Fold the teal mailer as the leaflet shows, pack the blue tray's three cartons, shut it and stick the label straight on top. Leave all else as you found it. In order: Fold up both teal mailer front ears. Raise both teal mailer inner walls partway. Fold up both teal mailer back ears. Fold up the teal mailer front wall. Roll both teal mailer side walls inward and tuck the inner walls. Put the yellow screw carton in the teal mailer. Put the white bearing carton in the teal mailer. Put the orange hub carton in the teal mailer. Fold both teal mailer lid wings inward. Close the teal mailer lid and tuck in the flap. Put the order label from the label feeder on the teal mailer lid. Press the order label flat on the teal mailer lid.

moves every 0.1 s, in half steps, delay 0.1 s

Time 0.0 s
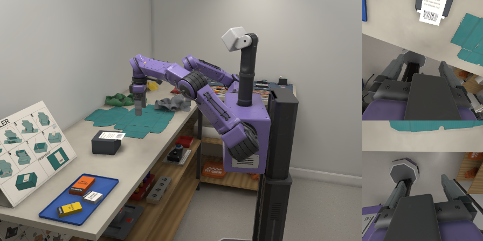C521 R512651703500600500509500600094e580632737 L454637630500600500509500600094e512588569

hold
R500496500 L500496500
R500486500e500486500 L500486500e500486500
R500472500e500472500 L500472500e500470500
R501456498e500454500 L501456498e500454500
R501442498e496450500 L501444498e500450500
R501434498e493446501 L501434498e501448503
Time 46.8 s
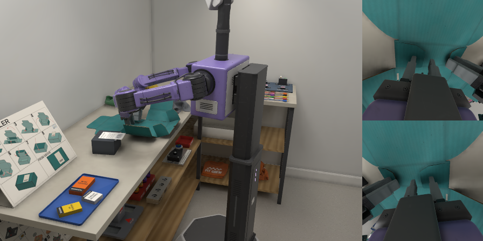C521 R438686722491594467525534591034e521619767 L432686699509594533525466591034e444615601

R500502500
R502498501502500501500 L500498500497500501500
R503482510517500496500 L499482493483500504500
R505464519535500488500 L495464481465500507500
R508456533543500479500e462446471 L491456468454500503500
R511464541538498470500e456456458 L488464456450500495500
R514476551530498458500e454472442 L484476448452502480500
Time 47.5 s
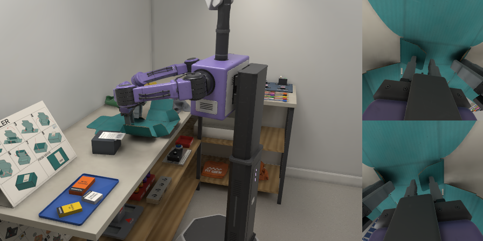C521 R439680726499599486526514595034e516611763 L431680695507599513525486596034e442607608

R513482553524498452495e444482421 L483482446454502470495
R512486546517500453500e450494417 L486486455463502468500e503494551
R508490533511500463495 L490488466473500472495
R508494518505500478500 L496494479485500483500
R503496508504500491476 L499494491492500493476
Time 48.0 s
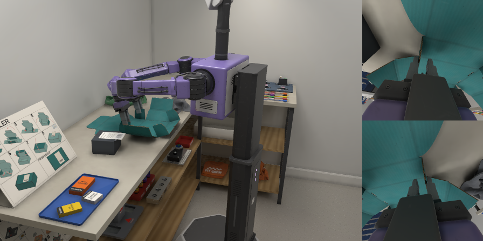C521 R442677736530595500526492596024e507610748 L428677685526595485526508596024e443605617

hold
hold
L500500500
R500500500
hold
hold
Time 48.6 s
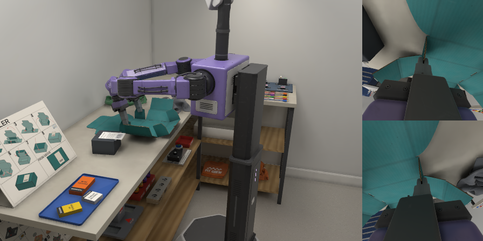C521 R442677737532595501526490596002e506610747 L428676685528595483526510596002e443605618

R507496499502500516500 L508498497505500515500
R513494499507500531500 L512494496509500532500
R513492505510500549500 L511490500514500549500
R506492511513500559500e575482606 L503490508518500557500e498484447
R499494519515498569500e583492599 L497494514520502567500e499490454
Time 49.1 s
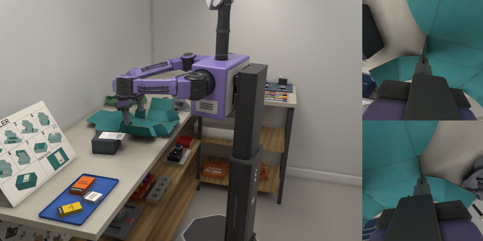C521 R444675737508599506528492596002e516605764 L430675685504599490524508597002e442601610

R494498521517498574500e585500587 L491496516522502572500e501494466
R493502523518498579500e587510577 L493502517525502577500e499494480
R493506523518498579500e583522562 L493506517525502577500e501502492
R493512523518498579500e577536549 L491512518524502579500e497514512
R490516524518498577500e569548537 L488516519522504578500e502528527
